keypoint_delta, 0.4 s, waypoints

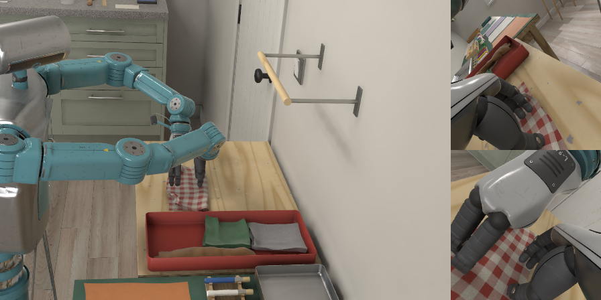R -6 984 1688, 0 100 -1, -7 1 100, 36, tips 15 21 124, 21 72 125, 4 72 125. L -86 982 1681, 0 100 0, -7 0 100, 36, tips 15 -21 124, 21 -73 126, 4 -73 125. Base. Camera 1019, 3 46 89, 100 -8 0

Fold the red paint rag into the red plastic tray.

R501515499501499497501499506t500498500i500502500m500502500 L499517500500500504501500495t500502500i500499500m500499500 B500500500
